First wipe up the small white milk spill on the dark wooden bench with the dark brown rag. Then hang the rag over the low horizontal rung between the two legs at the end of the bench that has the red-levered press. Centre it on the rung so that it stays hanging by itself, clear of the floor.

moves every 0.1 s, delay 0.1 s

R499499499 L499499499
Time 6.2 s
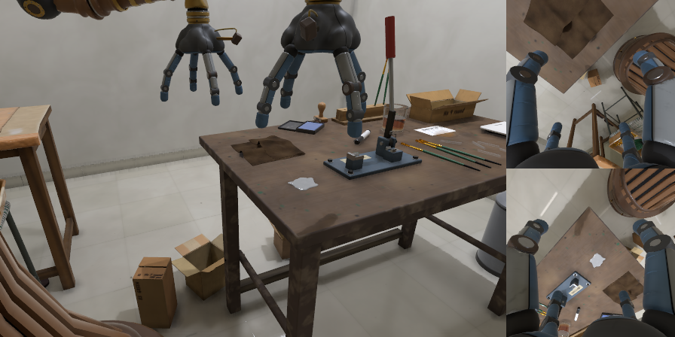C524 R529537395500600500459500591195t500390679i609500679m500609679r391500679e510473293 L465543479500600500542500409195t500610679i610500679m500390679r390500679e361481484

R498500509500498500500t500506500i494500500m500494500r506500500 L496499498
R496501526500495500500t500512500i489500500m500489500r511500500 L491499496
R493501540500493500500t500511500i489500500m500489500r511500500 L486499495
R492500548500491500500t500508500i489500500m500489500r511500500 L481500494
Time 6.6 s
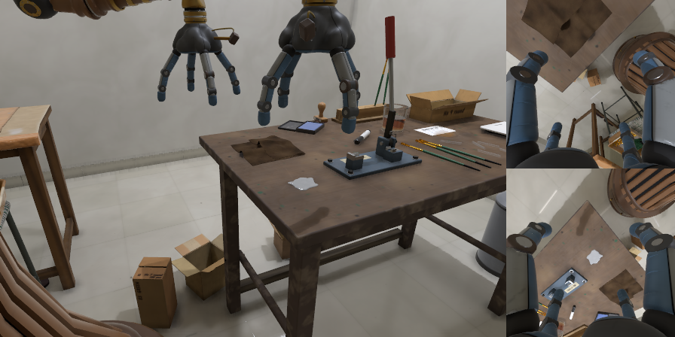C524 R528537406499600499453500588178t500401679i599500679m500599679r401500679e513471303 L461542478500600500542500409195t500610679i610500679m500390679r390500679e357481483

R491499550501490499500t500505500i489500500m500489500r511500500 L479500493e482496498
R490498550501490499500t500505500i489500500m500489500r511500500 L479499493e482495499
R491497550501490499500t500506500i489500500m500489500r511500500 L479498493e483495498
R491496550501489500500t500507500i489500500m500489500r511500500 L479499492e483495497
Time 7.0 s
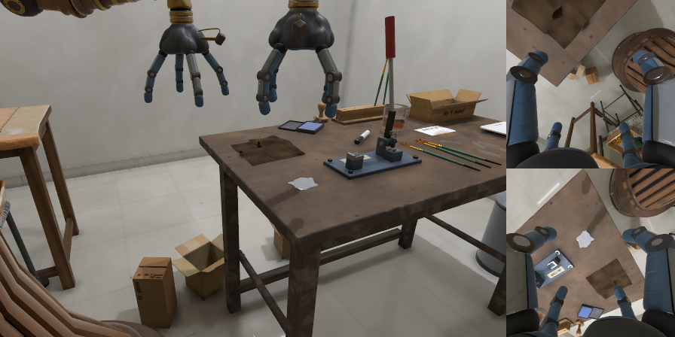C524 R524537428500600499440501580157t500409679i586500679m500585679r414500679e516465325 L452542475501600500541500409195t500610679i610500679m500390679r390500679e348479481

R490495550502489500500t500508500i489500500m500489500r511500500 L479500492e483495498
R489494550502489500500t500508500i489500500m500489500r511500500 L479499492e483494498
R489492550502488499500t500509500i489500500m500489500r511500500 L479499493
R488490549501487499500t500509500i489500500m500489500r511500500 L479499493
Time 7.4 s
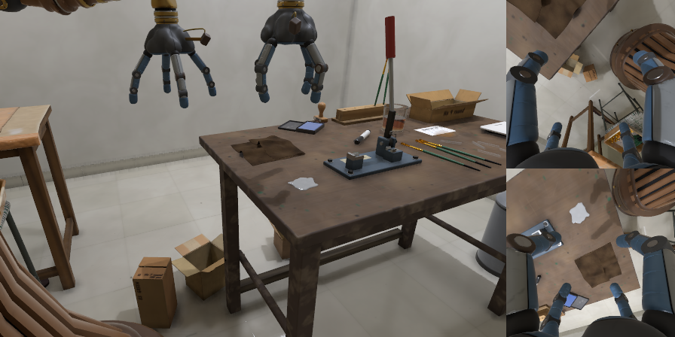C524 R520535451499600499427500568133t500419679i572500679m500572679r428500679e515457347 L443543472500600500542500409195t500610679i610500679m500390679r390500679e339475480

R488489548501487499500t500509500i488500500m500488500r512500500e489476550 L479499492
R487487548502487499500t500509500i488500500m500488500r512500500e486475549 L479499492
R486484547502486500500t500510500i488500500m500488500r512500500e481475548 L479499492
R485482545501485500500t500512500i487500500m500487500r513500500e477474548 L479499492
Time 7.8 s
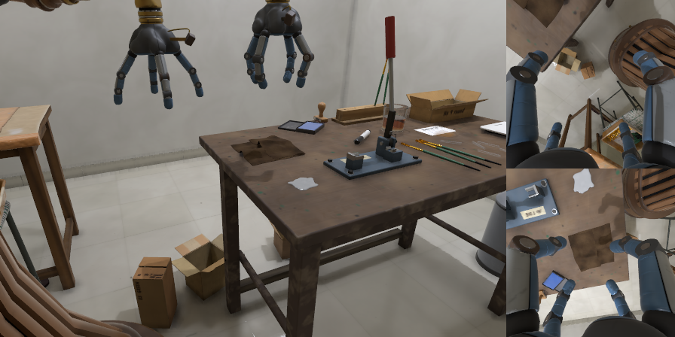C524 R514530473499600499414500552107t500431679i558500679m500558679r442500679e508446369 L434543470500600500541500409195t500610679i610500679m500390679r390500679e330472478

R486482540501486499500t500512500i487500500m500487500r513500500e476475544 L481499493
R487482534501488499500t500512500i487500500m500487500r513500500 L485499494
R492486522502492500500t500513499i487500499m500487499r513500499 L490499496
R497493508t500513499i492500499m500492499r508500499
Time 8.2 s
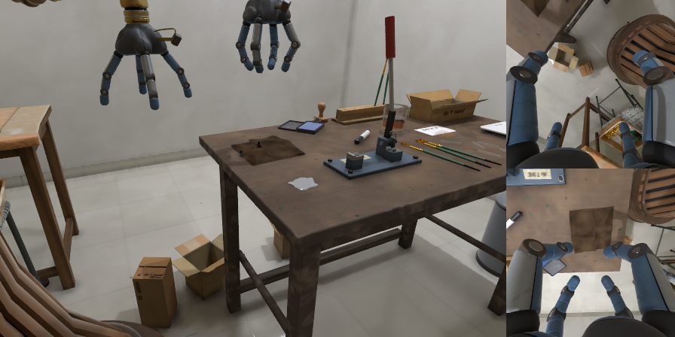C524 R508523488499600499406500535075t500447679i542500679m500542679r458500679e499437385 L427543468500600500541500409195t500610679i610500679m500390679r390500679e324469476

Rt500513500i494500500m500494500r506500500
Rt500512500i496500500m500496500r504500500
R500499498500500499500t500501500i498500500r502500500
Rt500508496i484500494m500484494r516500494
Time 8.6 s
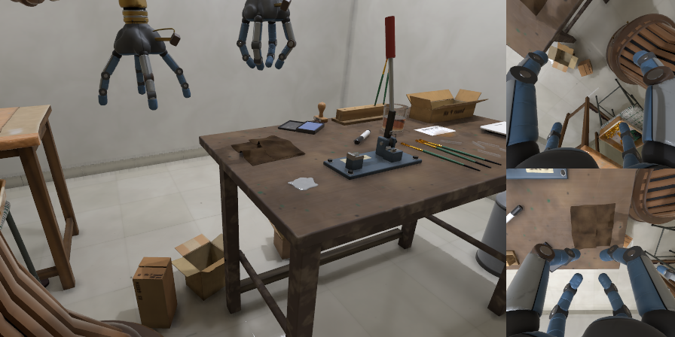C524 R509523488500600500406500535055t500461679i536500679m500536679r464500679e499437385 L428542467500600500541500409195t500610679i610500679m500390679r390500679e324469476

Rt500503500i499500500m500499500r501500500
Rt500507498i492500497m500492497r508500497 L498499499
Rt500515494i480500490m500480490r520500490
Rt500500501i505500502m500505502r495500502
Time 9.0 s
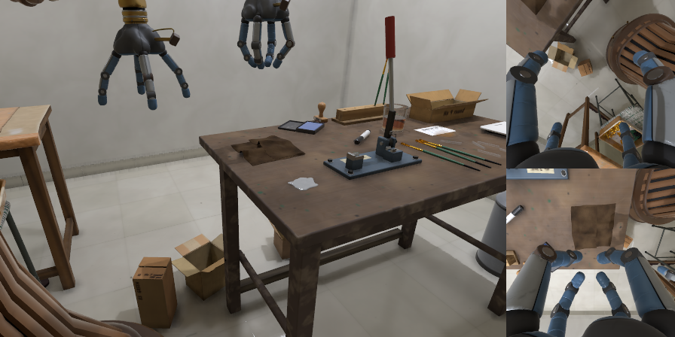C524 R509523488500600500406500535033t500470675i523500674m500523674r477500674e499437385 L427542468500600500542500409195t500610679i610500679m500390679r390500679e323469476

hold
R499499498
hold
R499502498e498502503 L499503499e501502503
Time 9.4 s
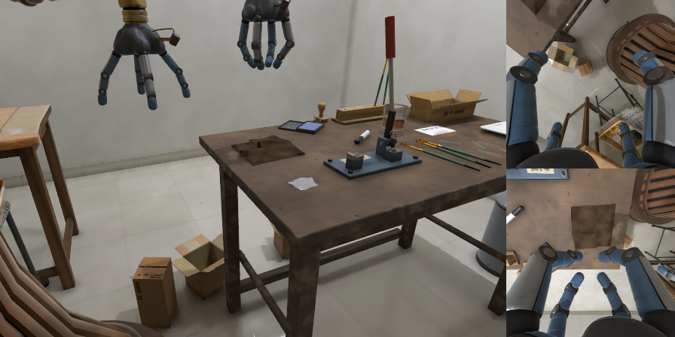C524 R509523488500600500406500535049t500466678i534500679m500534679r466500679e499437385 L427542468500600500541500409195t500610679i610500679m500390679r390500679e323469476

R499508498e498508503 L499508499e501508503
R499514498e497515503 L500514499e501515502
R500519498e496519503 L500519499e501520500
R500524498e495521504 L499524499e501522499
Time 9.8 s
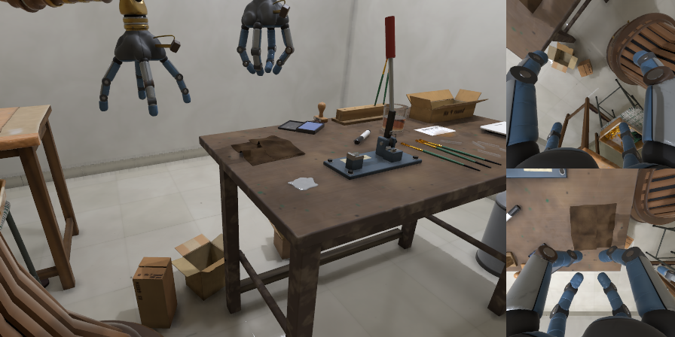C524 R509530488500600500406500535049t500465678i534500679m500534679r465500679e499443385 L427549468500600500542500409195t500610679i610500679m500390679r390500679e323474477

R499525499e495521504 L499525498e501522499
R499522499e496520504 L500522498e501522500
R499519498e497520503 L500520498e501521501
R499518498e498519503 L499519499e501521501
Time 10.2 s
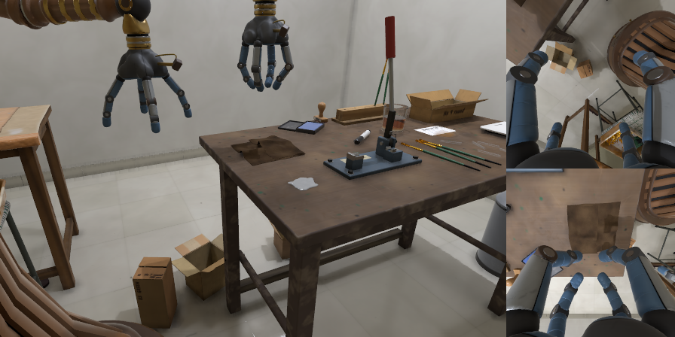C524 R509540488500600500406500535049t500465678i534500679m500534679r465500679e499453385 L427559468500600500542500409195t500610679i610500679m500390679r390500679e324484476

R499519498e498520503 L499519499e501521500
R500519498e497520503 L500520499e501521500
R500519498e497519503 L500520499e501521500
R499519499e497519503 L499519498e501521501
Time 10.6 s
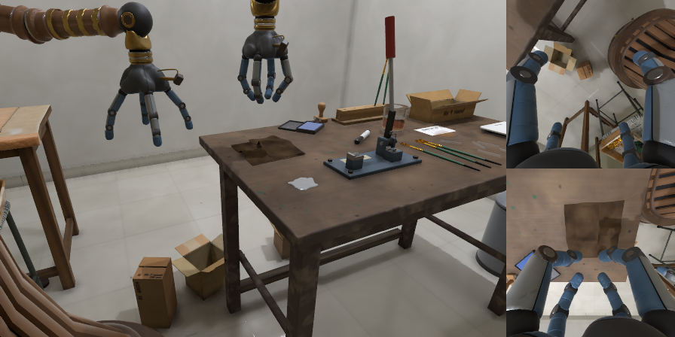C524 R509549488500600500406500535049t500465678i534500679m500534679r465500679e499462385 L427569468500600500542500409195t500610679i610500679m500390679r390500679e323493476

R499520499e497520503 L499520498e501522501
R499521498e497521503 L500521499e501522501
R500520498e497521503 L500521499e501522500
R500520498e497520503 L500520499e501522500
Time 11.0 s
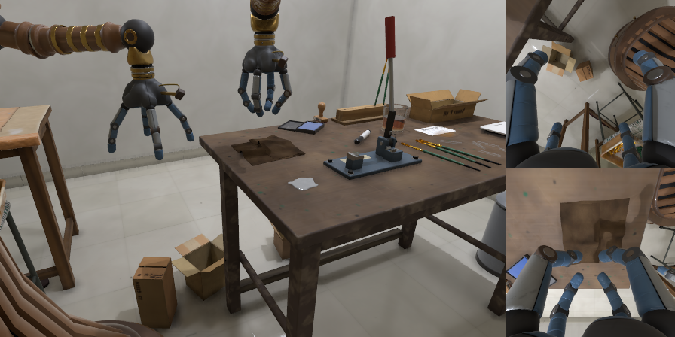C524 R509559488500600500406500535049t500465678i534500679m500534679r465500679e499472385 L427578468500600500542500409195t500610679i610500679m500390679r390500679e323503476

R499518498e498519503 L499518499e501521501
R499513499e500517502 L499513499e501519503
R500506499e499510502 L500507499e501512502
hold
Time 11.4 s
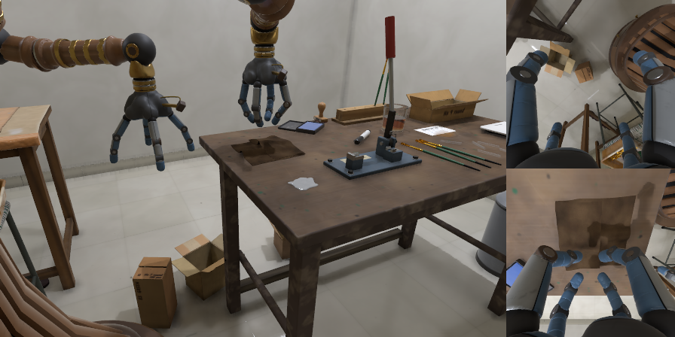C524 R509565488500600500406500535049t500465678i534500679m500534679r465500679e500479385 L427584467500600500541500409195t500610679i610500679m500390679r390500679e323510477

hold
hold
hold
hold
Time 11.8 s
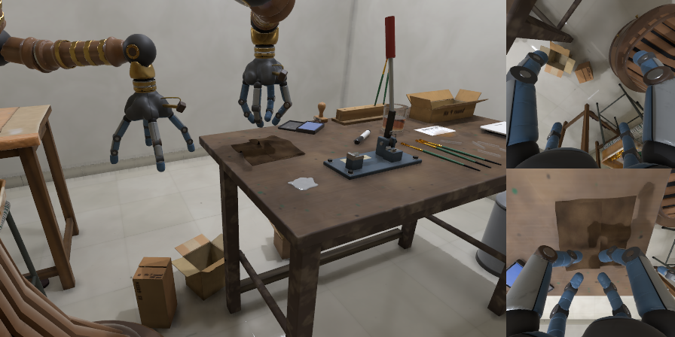C524 R509565488500600500406500535049t500465678i534500679m500534679r465500679e500479385 L427584467500600500542500409195t500610679i610500679m500390679r390500679e323510477

R499505499
R499512498
R499518498
R499521498
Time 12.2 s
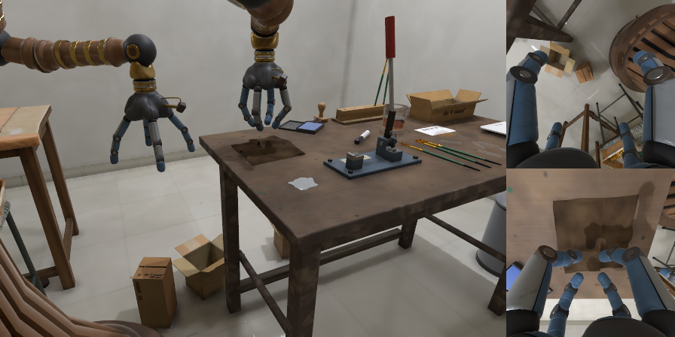C524 R509570488500600500406500535049t500465678i534500679m500534679r465500679e497480386 L427584468500600500542500409195t500610679i610500679m500390679r390500679e324510477

R499523498
R500522498501500500500
R499518499
R499514499
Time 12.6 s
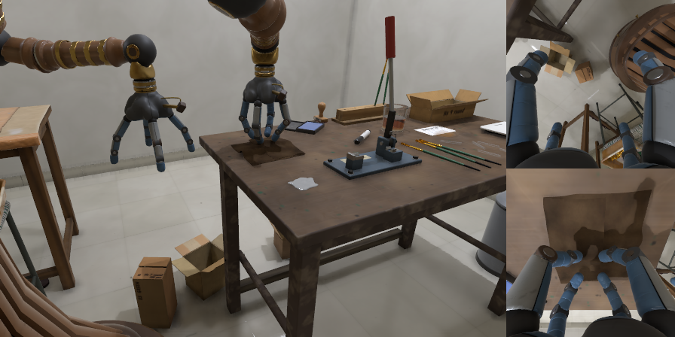C524 R509580488500600500406500535049t500465678i535500679m500534679r465500679e493483388 L427584468500600500542500409195t500610679i610500679m500390679r390500679e324510477

R499508498
hold
hold
hold
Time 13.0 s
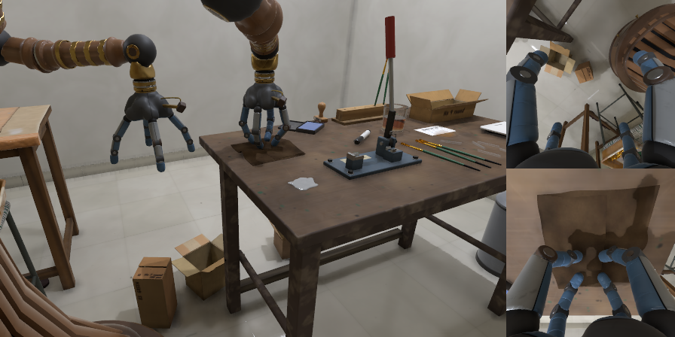C524 R509582488500600500406500535049t500465678i535500679m500534679r465500679e492484388 L427584468500600500542500409195t500610679i610500679m500390679r390500679e324510477

hold
L499499499
R499498498
R499497497
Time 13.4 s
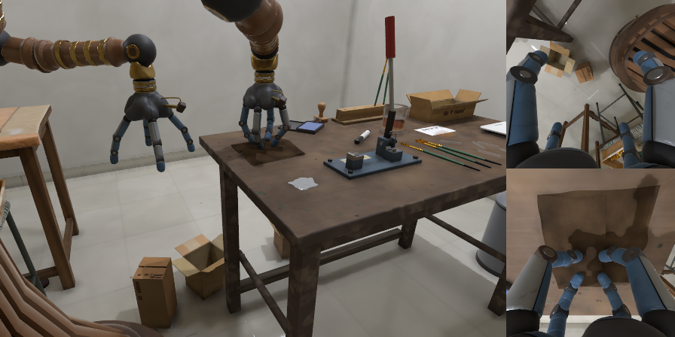C524 R508582488500600500406500535049t500465678i535500679m500534679r465500679e492484388 L427584468500600500542500409195t500610679i610500679m500390679r390500679e323510477

R499498497
hold
hold
hold
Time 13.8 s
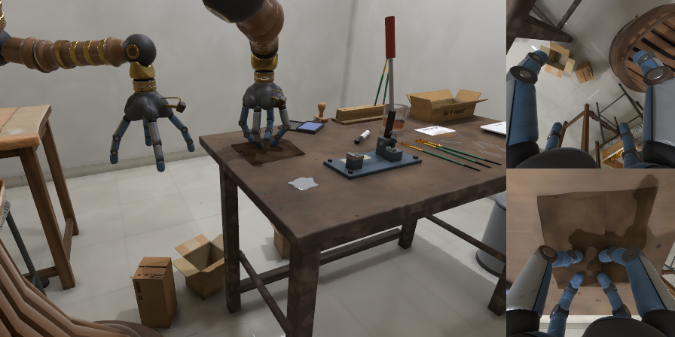C524 R508582488500600500406500535049t500465678i535500679m500534679r465500679e492484387 L427584467500600500542500409195t500610679i610500679m500390679r390500679e323510477

R499498499t500504500i495500500m500495500r505500500
R499497498
Rt500504500i495500500m500495500r505500500
R500498498t500504500i495500500m500495500r505500500
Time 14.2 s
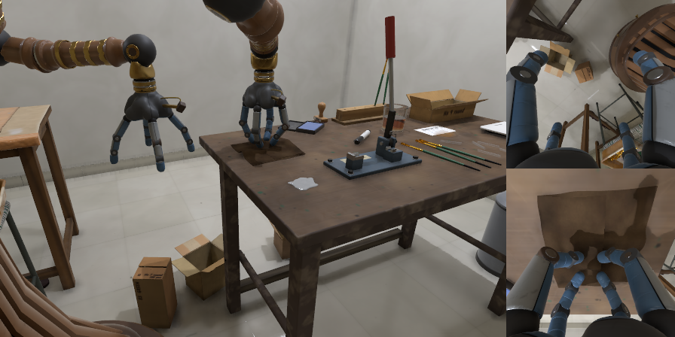C524 R508581488500600500406500535041t500469678i530500679m500530679r470500679e493484387 L427584468500600500542500409195t500610679i610500679m500390679r390500679e323510477

Rt500504500i495500500m500495500r505500500
Rt500504501i495500500m500495500r506500500
Rt500504501i494500500m500494500r506500500
Rt500505500i494500500m500494500r506500500
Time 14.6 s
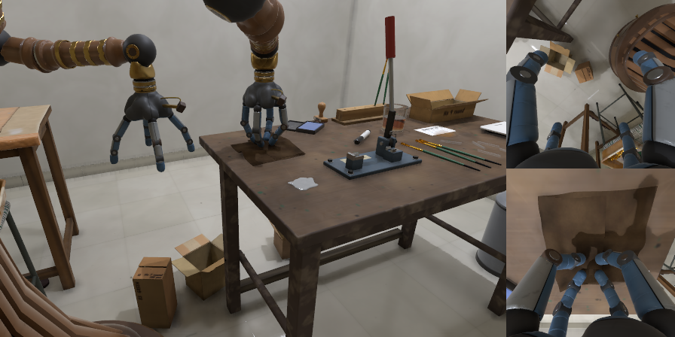C524 R508581488500600500406500535030t500474679i524500679m500524679r476500679e493484387 L427584468500600500542500409195t500610679i610500679m500390679r390500679e323510477

Rt500506500i494500500m500494500r506500500
Rt500506499i494500499m500494499r506500499
Rt500506499i494500499m500494499r506500499
R499498498t500506500i494500500m500494500r506500500
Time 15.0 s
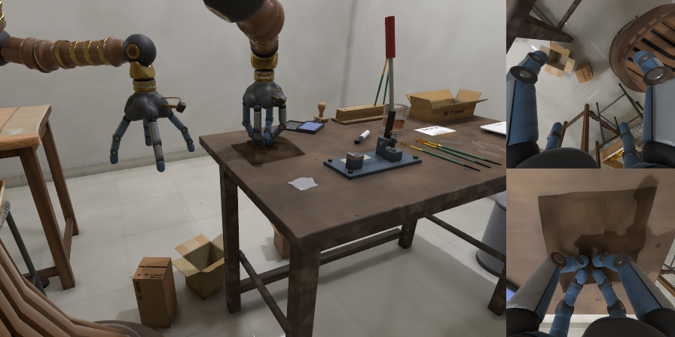C524 R508581488500600500406500535016t500482679i517500679m500517679r483500679e493484387 L427584468500600500542500409195t500610679i610500679m500390679r390500679e323510477

Ri495500500m500495500r505500500
Rt500505500i495500500m500495500r506500500
Rt500505499i493500499m500494499r506500499
R500498498t500505500i493501499m500493499r507500499
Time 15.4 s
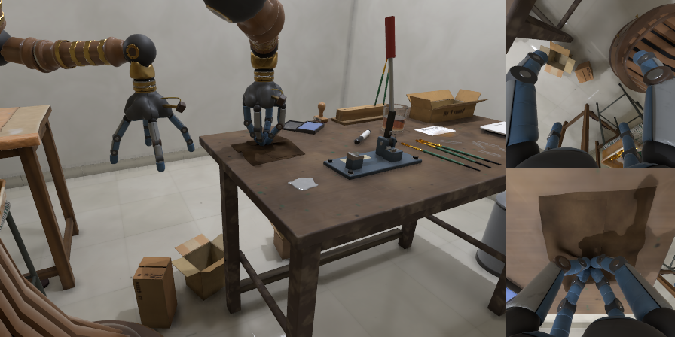C524 R508581488500600500406500535006t500488679i514499680m499513680r488500680e493484387 L427584468500600500542500409195t500610679i610500679m500390679r390500679e323510477

R500492498t500505500i492501499m501492499r508500500
R501486496t500506499i492501499m501490500r509500500
R502482491t500507499i496501497m501496498r510500499
R502480488t500509499m501496496
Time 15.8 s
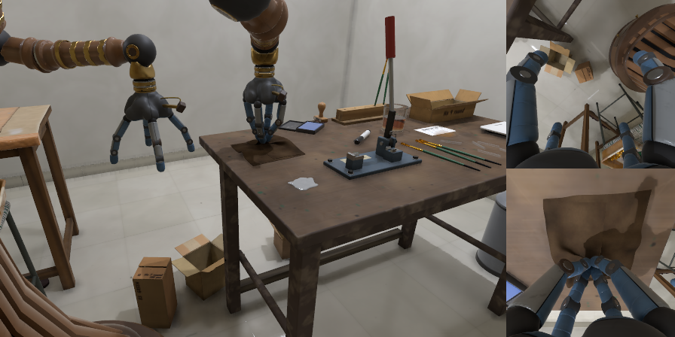C524 R509576486500600500406500535004t500489681i514498683m499512684r489500684e497484384 L427584468500600500542500409195t500610679i610500679m500390679r390500679e323510477

R502487491t500510498i490502496m501492495r509500496
R500495496t500516489i470501487m500470486r528499485
Rt500527479i453500473m500452472r546498469
Rt500535471i442500457m501441456r558498454
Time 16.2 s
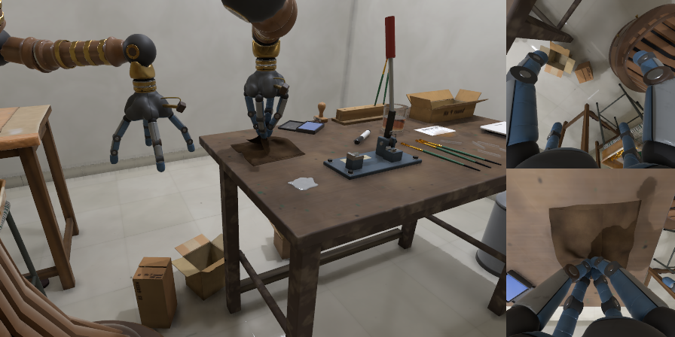C524 R509573484500600500406500535001t500491681i511499684m498511684r491501684e500484381 L427584467500600500542500409195t500610679i610500679m500390679r390500679e323510477

Ri443501455m502442454
Rt500535473i443502455r556500455
hold
hold
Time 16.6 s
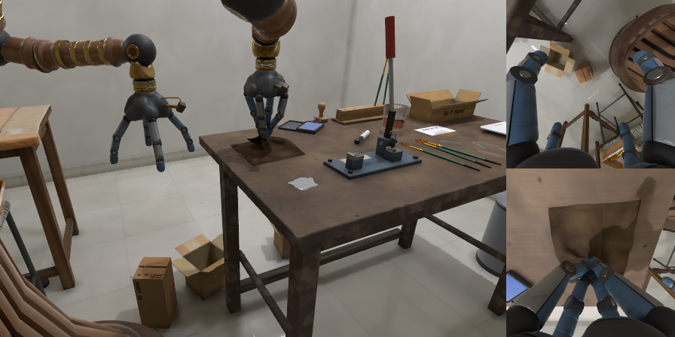C524 R509573484500600500406500535000t500492681i510498684m498510684r491500683e500484381 L427584468500600500542500409195t500610679i610500679m500390679r390500679e323510477

hold
hold
hold
hold
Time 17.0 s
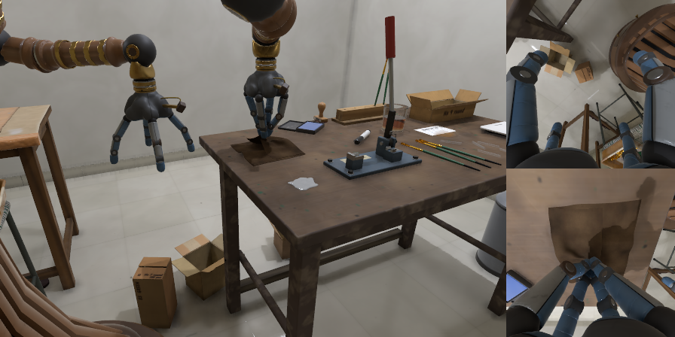C524 R509573484500600500406500535000t500492681i510498684m498511684r491500683e500484381 L427584468500600500542500409195t500610679i610500679m500390679r390500679e323510477

hold
hold
hold
hold
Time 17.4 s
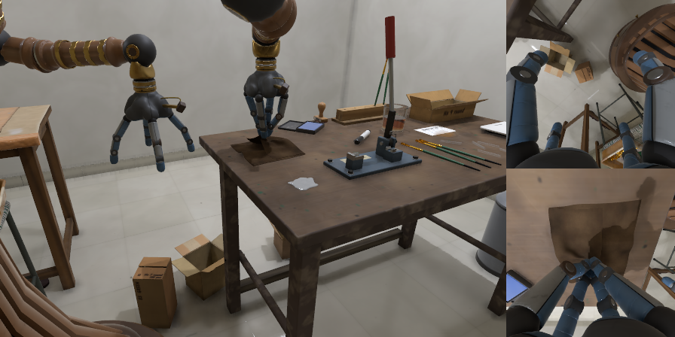C524 R509573484500600500406500535000t500492681i510498684m498511684r491500683e500484381 L427584468500600500542500409195t500610679i610500679m500390679r390500679e323510477

hold
hold
hold
hold
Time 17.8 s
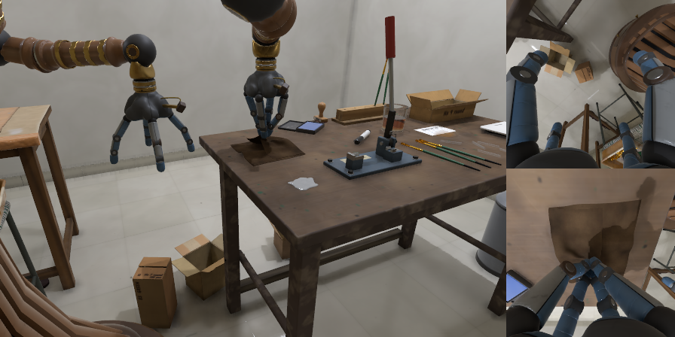C524 R509573484500600500406500535000t500492681i510498684m498511684r491500683e500484381 L427584468500600500542500409195t500610679i610500679m500390679r390500679e323510477

hold
hold
hold
hold
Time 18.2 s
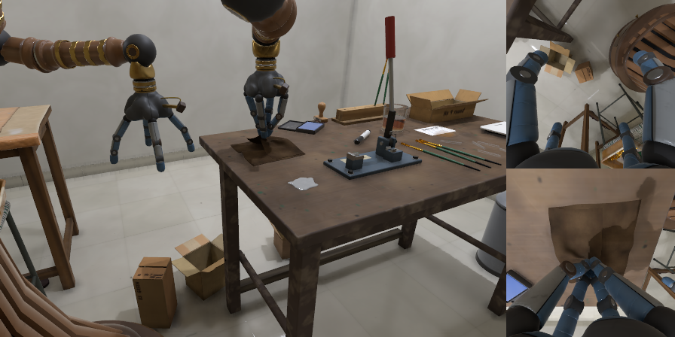C524 R509573484500600500406500535000t500492681i510498684m498511684r491500683e500484381 L427584468500600500542500409195t500610679i610500679m500390679r390500679e323510477

hold
hold
hold
hold
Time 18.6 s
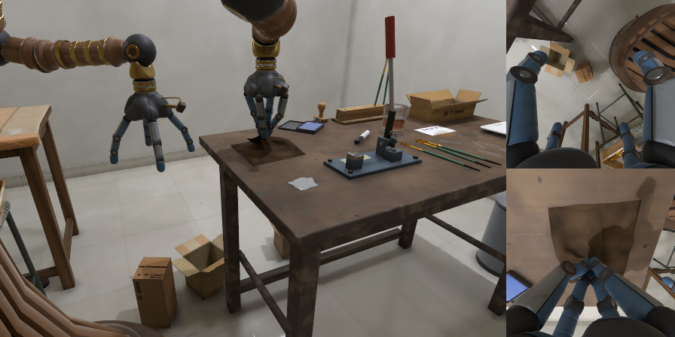C524 R509573484500600500406500535000t500492681i510498684m498511684r491500683e500484381 L427584468500600500542500409195t500610679i610500679m500390679r390500679e323510477

hold
hold
hold
hold
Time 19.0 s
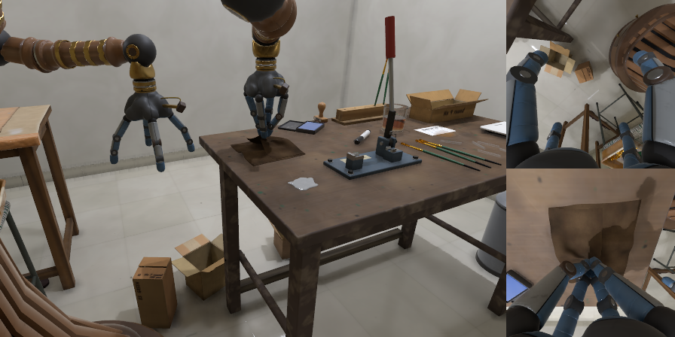C524 R509573484500600500406500535000t500492681i510498684m498511684r491500683e500484381 L427584468500600500542500409195t500610679i610500679m500390679r390500679e323510477

hold
hold
hold
hold
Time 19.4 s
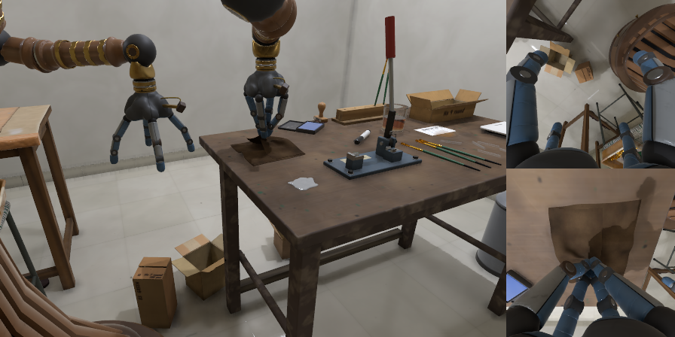C524 R509573484500600500406500535000t500492681i510498684m498511684r491500683e500484381 L427584468500600500542500409195t500610679i610500679m500390679r390500679e323510477

hold
hold
hold
hold
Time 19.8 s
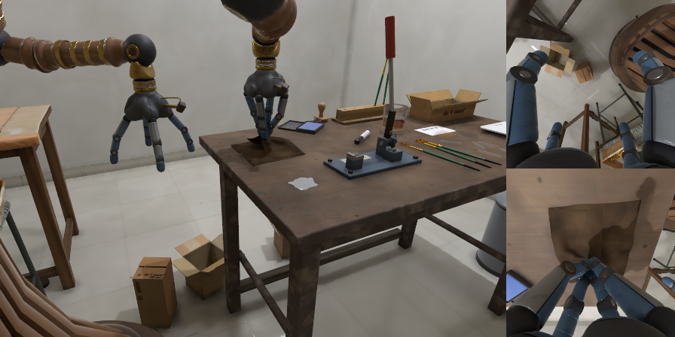C524 R509573484500600500406500535000t500492681i510498684m498511684r491500683e500484381 L427584468500600500542500409195t500610679i610500679m500390679r390500679e323510477

hold
hold
hold
hold
